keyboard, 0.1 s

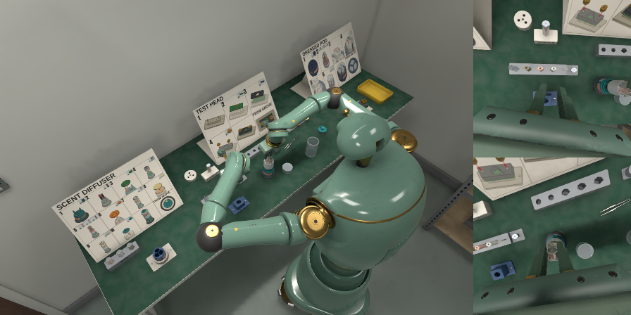R 77 1115 860, -16 97 16, 82 4 57, 19. L -80 1087 721, -16 94 31, 89 0 46, 24. Base. Camera 2090, -4 79 61, 100 6 0

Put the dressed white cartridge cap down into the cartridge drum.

R> s1 z40
